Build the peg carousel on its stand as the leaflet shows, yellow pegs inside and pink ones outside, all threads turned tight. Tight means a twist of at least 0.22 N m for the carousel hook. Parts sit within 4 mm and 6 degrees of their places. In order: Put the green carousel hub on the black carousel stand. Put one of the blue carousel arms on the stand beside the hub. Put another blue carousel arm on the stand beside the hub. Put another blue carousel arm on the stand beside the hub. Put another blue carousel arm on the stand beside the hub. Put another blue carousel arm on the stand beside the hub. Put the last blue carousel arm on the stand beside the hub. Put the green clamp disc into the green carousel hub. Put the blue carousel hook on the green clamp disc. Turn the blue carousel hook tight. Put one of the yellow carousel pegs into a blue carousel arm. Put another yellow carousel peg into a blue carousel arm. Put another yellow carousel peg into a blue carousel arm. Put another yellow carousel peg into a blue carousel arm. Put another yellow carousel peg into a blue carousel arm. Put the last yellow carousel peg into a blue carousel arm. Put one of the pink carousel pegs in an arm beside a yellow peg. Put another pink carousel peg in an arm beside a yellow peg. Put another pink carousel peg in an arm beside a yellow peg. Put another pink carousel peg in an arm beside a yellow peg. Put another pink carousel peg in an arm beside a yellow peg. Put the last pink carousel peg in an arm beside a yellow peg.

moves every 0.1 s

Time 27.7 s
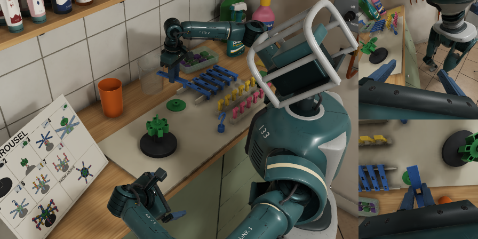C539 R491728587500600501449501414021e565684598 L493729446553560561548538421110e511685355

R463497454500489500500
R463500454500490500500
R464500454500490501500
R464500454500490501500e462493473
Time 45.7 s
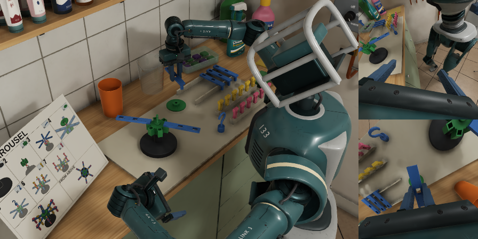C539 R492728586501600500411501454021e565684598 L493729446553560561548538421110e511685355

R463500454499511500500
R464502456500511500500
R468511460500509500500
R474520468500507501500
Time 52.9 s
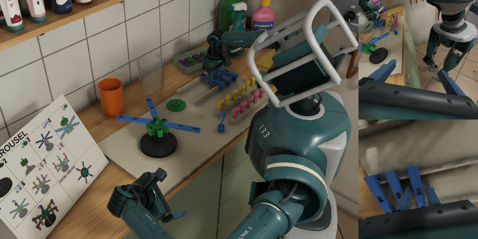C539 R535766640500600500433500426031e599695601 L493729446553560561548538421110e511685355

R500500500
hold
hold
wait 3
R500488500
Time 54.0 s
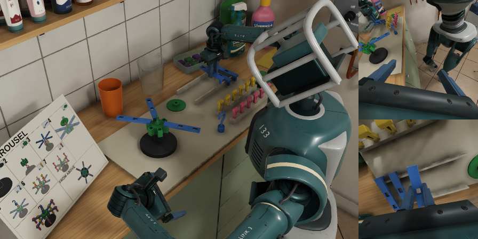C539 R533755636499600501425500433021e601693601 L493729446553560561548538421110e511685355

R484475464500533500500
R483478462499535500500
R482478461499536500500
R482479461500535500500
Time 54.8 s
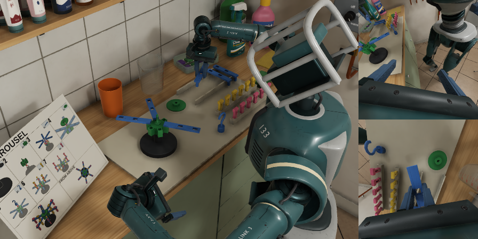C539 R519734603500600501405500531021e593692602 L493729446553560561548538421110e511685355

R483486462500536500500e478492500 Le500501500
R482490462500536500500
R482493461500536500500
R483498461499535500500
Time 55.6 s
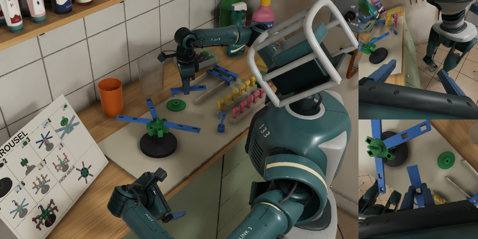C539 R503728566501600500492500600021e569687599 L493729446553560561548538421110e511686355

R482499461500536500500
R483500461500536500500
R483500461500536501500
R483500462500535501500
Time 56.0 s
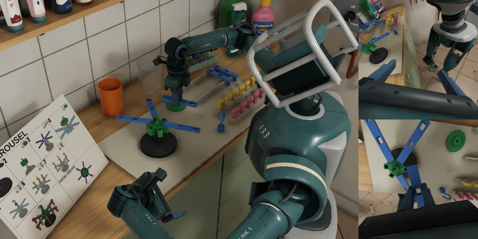C539 R496728549501600500545500589021e555684594 L493729446553560561548538421110e511686355

R482500461499536500500
R483500461499536500500
R483501462500535500500
R484509466500532500500e474496479
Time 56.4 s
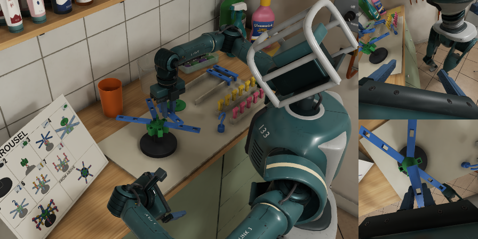C539 R488728531501600499584500553021e541682585 L493729446553560561548538421110e511686355

R486519470500528500500
R492524482500517501500
R497524493500507501500
R500514499
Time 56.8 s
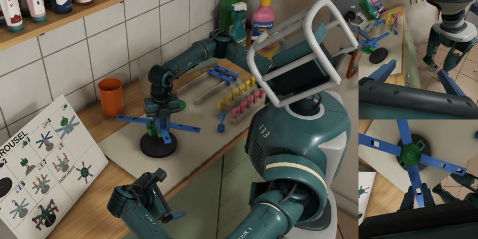C539 R484737522500600499596500528021e534685580 L493729446553560561548538421110e511686355

hold
R500500500
hold
hold
R500500499500499500500
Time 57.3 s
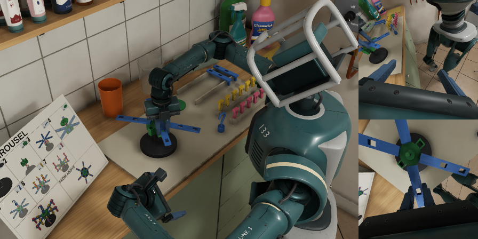C539 R484739522500600499596500528021e534685580 L493729446553560561548538421110e511686355

R500501498500499501500
R499504498
R500508500
R500513500
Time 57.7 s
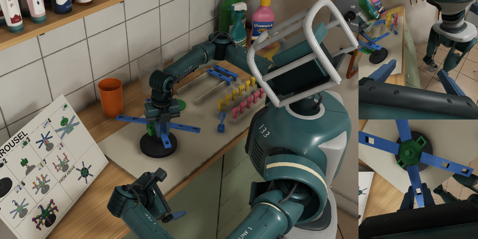C539 R484741522499600499596501528021e534686580 L493729446553560561548538421110e511686355

R500517500
R500514500
R500507500
hold
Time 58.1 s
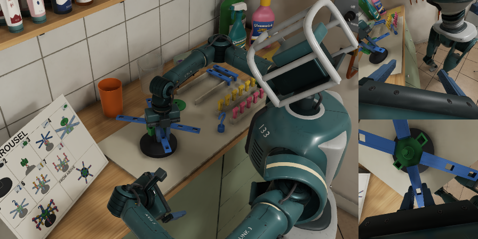C539 R484746522499600499596501528021e534689580 L493729446553560561548538421110e511686355

R500501500
hold
hold
R500501500500500500517
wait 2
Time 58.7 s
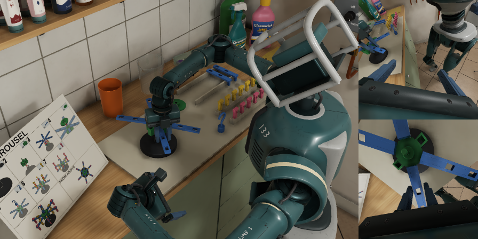C539 R484746522499600500596501528029e534689580 L493729446553560561548538421110e511686355

hold
hold
hold
R500487500
R501475503499499500500
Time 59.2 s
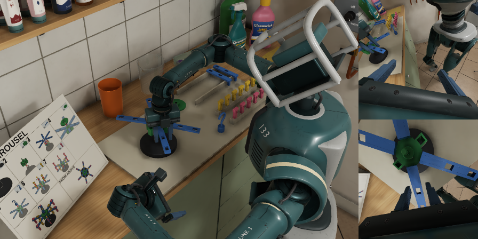C539 R484746522499600500596501528038e534688580 L493729446553560561548538421110e511686355

R507469514500498500500
R514470528500497500500
R520481542500495500500
R524495550500493499500
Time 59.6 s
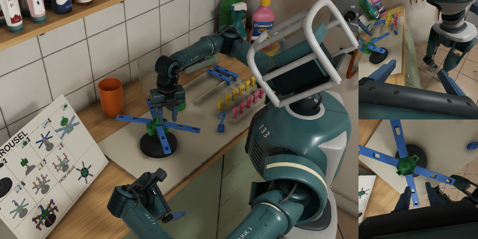C539 R489733533499600499594502533038e544684587 L493729446553560561548538421110e511686355

R526500554500493499500
R526500554500494500500e549504524
R526500554500494500500e548503519
R527500554501493499500e547505515
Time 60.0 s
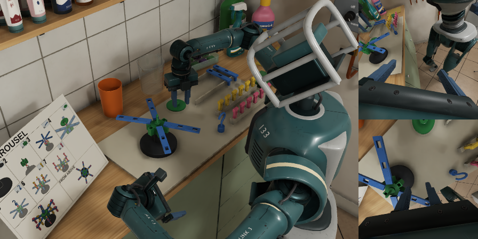C539 R501732557499600499590502543038e565686598 L493729446553560561548538421110e511686355

R527501554501493499500e545506511
R526501553500494500500
R526502554500494500500
R526505554501493499500
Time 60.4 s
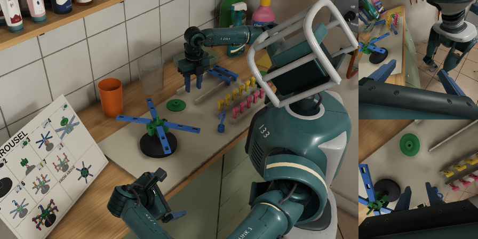C539 R512733582499600499586501552038e585689602 L493729446553560561548538421110e511686355

R525508554501493499500
R525512553500493500500
R525515551500494500500
R525518551501494500500
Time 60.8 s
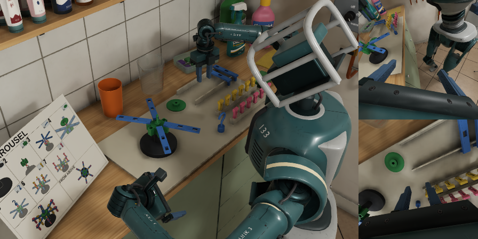C539 R523738605500600498580501560038e599692601 L493729446553560561548538421110e511686355

R525519551501493500500
R524519550501494500500
R524520551501494500500
R524520550501493500500
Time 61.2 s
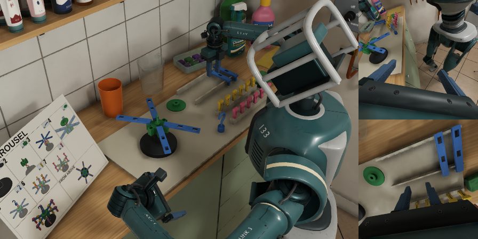C539 R534747628500600499574501567038e605693600 L493729446553560561548538421110e511686355

R524521549501494500500
R521521544501495500500
R515522531501496500500
R507520516
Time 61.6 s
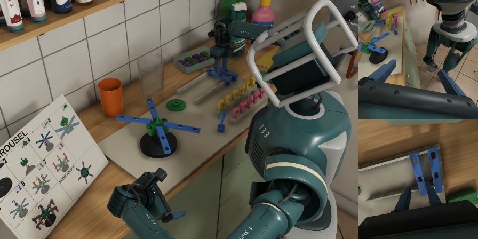C539 R543756647500600499568501573038e603693601 L493729446553560561548538421110e511686355

R502512507501499500500
R500504502
R499500499500500500500
hold
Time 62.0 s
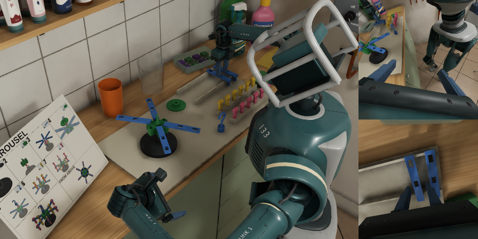C539 R544760649500600500568500574038e602694601 L493729446553560561548538421110e511686355

R499501500
R498506499
R497512497
R498515497
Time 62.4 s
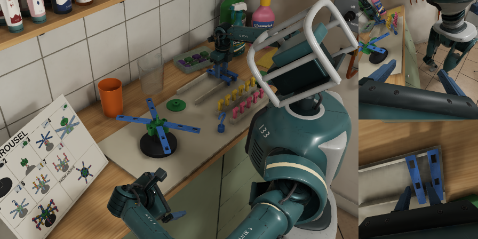C539 R543763648500600500568500574038e601694601 L493729446553560561548538421110e511686355

R500514499
R500508500
hold
R500500500
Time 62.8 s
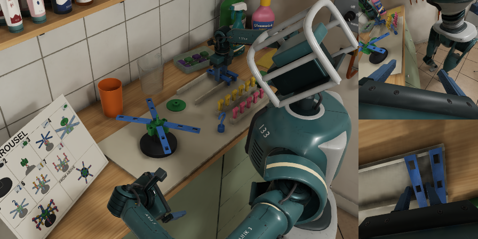C539 R543766648500600500568500574038e600694601 L493729446553560561548538421110e511686355

R500500500500500500462
hold
hold
hold
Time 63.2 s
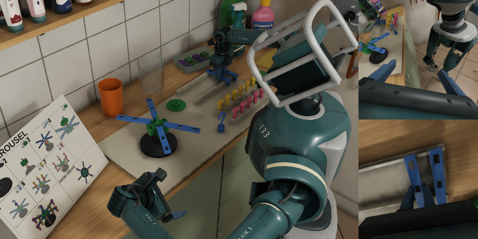C539 R543766648500600500568500574021e600694601 L493729446553560561548538421110e511686355

hold
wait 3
R500487500
R499474498
R494466489500505500500
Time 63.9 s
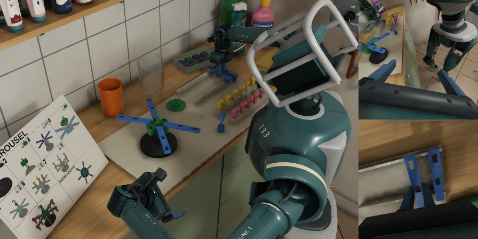C539 R543761647500600500568500574021e602694601 L493729446553560561548538421110e511686355

R488463479500511500500
R481463468500517500500
R477466459499521500500
R475468456499522500500
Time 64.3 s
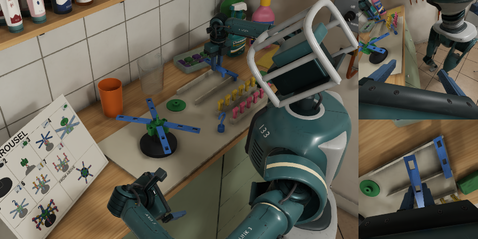C539 R536744634500600500583500555021e604693601 L493729446553560561548538421110e511686355

R475469456499522500500
R473471454499523500500
R472475452499524500500
R472481450499525500500
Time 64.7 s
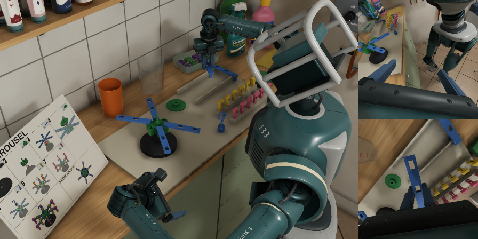C539 R524732614499600500597501523021e598692602 L493729446553560561548538421110e511686355

R471487449499526500500
R470493448499527500500e470494501 Le500500501
R470498448499527500500
R470499447499527500500
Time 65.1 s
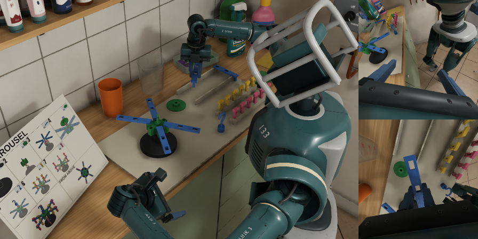C539 R511728590499600500598501483021e585690602 L493729446553560561548538421110e511686355

R471501448499527500500
R470500447500527500500
R471501449500526500500
R475510455500523501500
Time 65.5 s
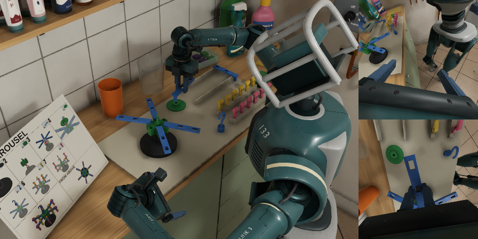C539 R500728570500600500586500449021e566689599 L493729446553560561548538421110e511686355

R480520464499519501500
R488525478499512500500
R495524491500506500500
R498515498
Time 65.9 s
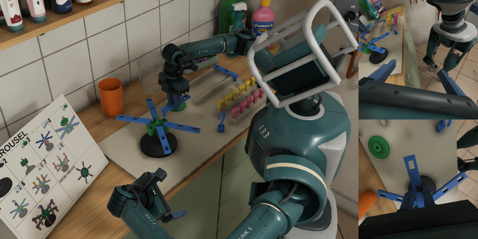C539 R493737556499600500572500430021e557692596 L493729446553560561548538421110e511686355

hold
hold
hold
R500499499501499500500
R499500497502499500500
